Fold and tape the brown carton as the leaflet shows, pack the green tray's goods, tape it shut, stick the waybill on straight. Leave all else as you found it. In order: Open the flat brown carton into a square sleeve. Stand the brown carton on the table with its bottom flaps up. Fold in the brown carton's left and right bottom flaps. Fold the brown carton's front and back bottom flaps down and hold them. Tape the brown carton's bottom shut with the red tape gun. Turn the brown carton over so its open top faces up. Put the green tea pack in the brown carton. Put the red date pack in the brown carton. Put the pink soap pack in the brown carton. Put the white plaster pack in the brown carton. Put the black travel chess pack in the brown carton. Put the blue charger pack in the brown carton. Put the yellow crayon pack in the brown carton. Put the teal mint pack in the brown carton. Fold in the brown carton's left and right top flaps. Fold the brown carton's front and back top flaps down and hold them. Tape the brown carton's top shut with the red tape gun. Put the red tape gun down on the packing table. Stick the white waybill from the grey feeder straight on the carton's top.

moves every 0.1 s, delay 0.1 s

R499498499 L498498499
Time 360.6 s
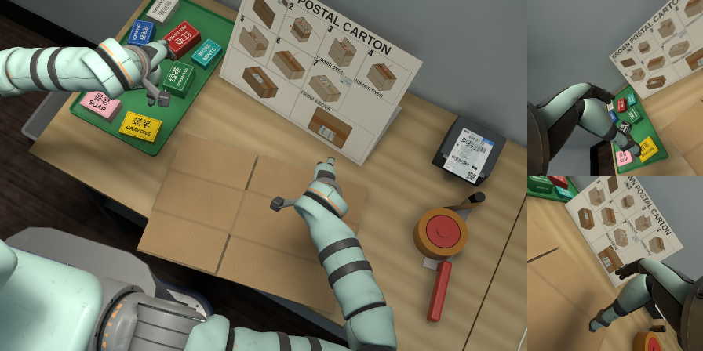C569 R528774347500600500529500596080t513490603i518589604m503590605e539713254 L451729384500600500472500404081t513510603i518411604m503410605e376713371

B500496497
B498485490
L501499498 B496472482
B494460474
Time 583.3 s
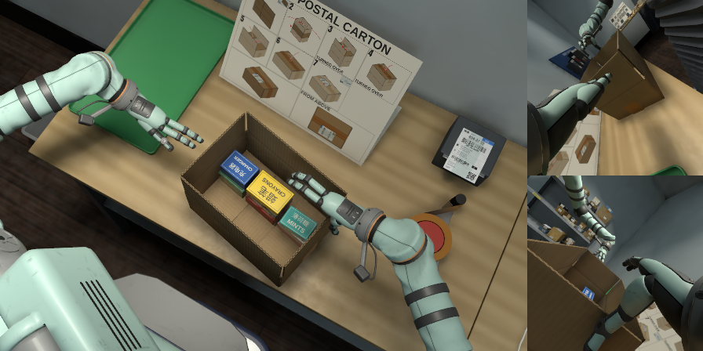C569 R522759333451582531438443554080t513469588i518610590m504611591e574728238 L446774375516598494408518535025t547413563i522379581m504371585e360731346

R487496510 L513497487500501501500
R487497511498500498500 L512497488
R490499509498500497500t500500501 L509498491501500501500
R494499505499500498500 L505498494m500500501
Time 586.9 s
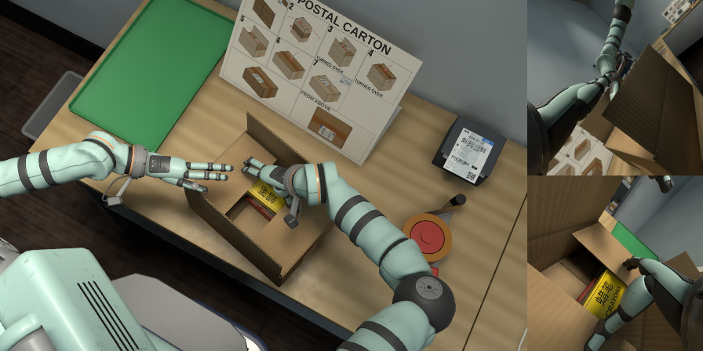C569 R503787349495600494425500566080t512469589i518610590m504611590e560717281 L467768345555583504417555498025t547413563i522379581m503371586e355751323

L504504480500486489500
L501505481501486491500
L499507484501485493500
Rm498496502 L497508485501484495500
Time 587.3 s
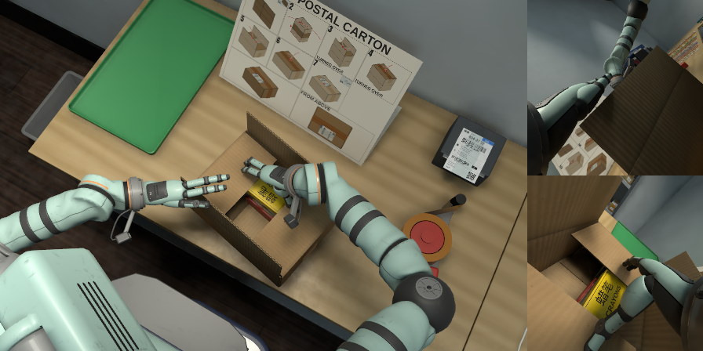C569 R503787349495600494425500566080t512469589i518610590m504611591e560717281 L468771338564574517428567481025t547413563i522379581m503371586e358764296

L497509486501483496500
Rm498495502 L499510489501483497500
Rt499500500 L502511495501484499500
L510511506500488501500
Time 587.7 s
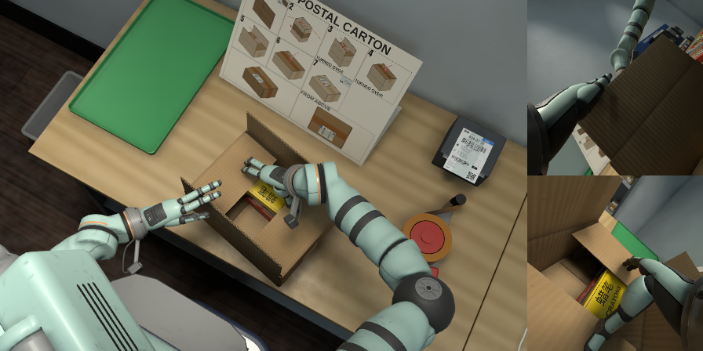C569 R503787349495600494425500566080t512469589i518610590m503610591e560717281 L467775334561571535438570465025t547413563i522379581m503371586e369768268

Rm500496502 L519511517499493503500
L523515524496497506500
Rt500500501 L522520525494499509500m501501501e533513521
L514517516496500508500i501502502e518508518
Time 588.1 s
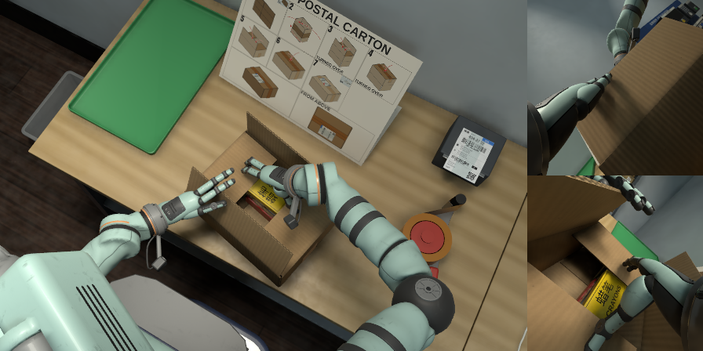C569 R503787349495600494425500566080t512469589i518610590m502610591e560717281 L476781343554577535436564457028t547413563i522377578m503368581e384773270

L505509506i501502503m501503504
Rt498501500m500497502 Lm501503504
Rm500498502 Li501502503m501504505
R501497497 Li501504505m501505506
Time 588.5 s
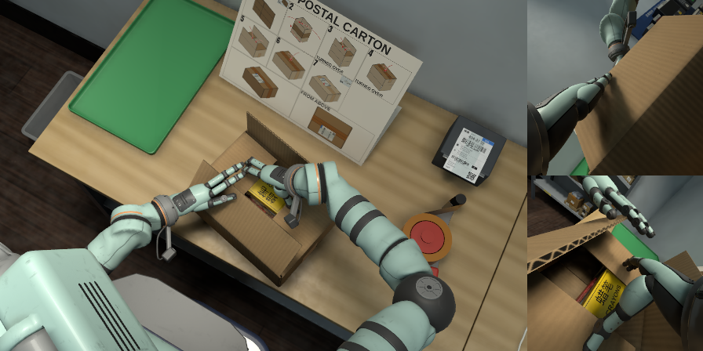C569 R503787349495600494425500566080t513469589i518610590m503610591e560717281 L477782345552578534435562456027t547413562i522376577m503369583e386774272

R504482493502500498500t499501500 Li501505506m501505506
R508465489504500496500 Li501505506
R513458491505501496500t501500500m500499501 Li501505506m501504505
R517458496505501496500t501499500m500502499 Li501505506
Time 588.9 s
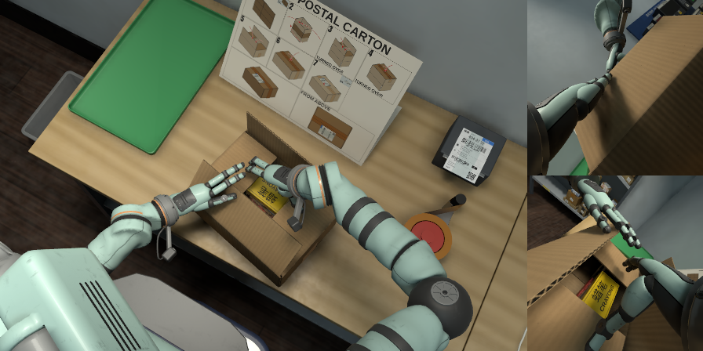C569 R507775347500600499425500567080t512470589i518610590m503608593e566707277 L477782345552579534435562456025t547413563i522379580m504371585e386774272

R523462503504501496500 Lm501504504
R527466509504501497500 L499504499
R529472513504502496500m500501499 Li501505505
R529480515504502495500
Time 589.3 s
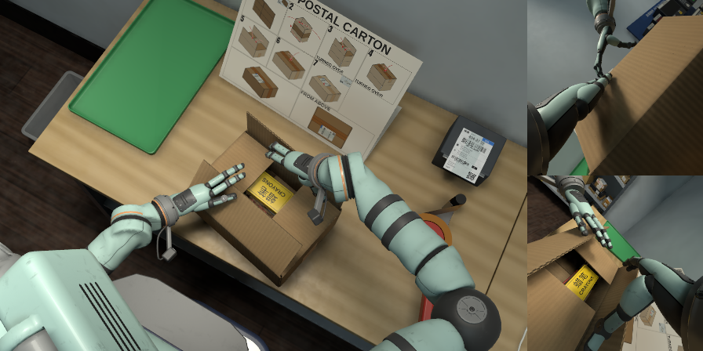C569 R519761351505600506427500568080t512469589i518610590m503610591e569698272 L477782345552579534435562456024t547413563i522379581m504373588e386774272

R525494518505501495500 Lm501501502
R520506519505500495500 Li501505505m501501501
R510515510504500497500 Li502505506
R498518499e499507501 Lm501502502
